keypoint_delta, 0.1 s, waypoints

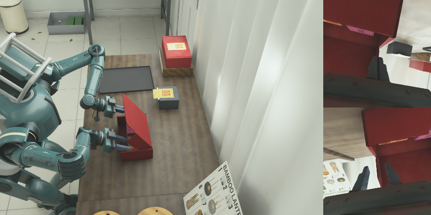R -123 1218 972, 87 48 15, -19 4 98, 40. L -141 1218 1193, 89 43 16, -18 0 98, 2. Base. Camera 1341, 2 71 71, 100 -3 0

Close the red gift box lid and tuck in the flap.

R518437462468548501444568492 L500500500501500496500500505 B500500500
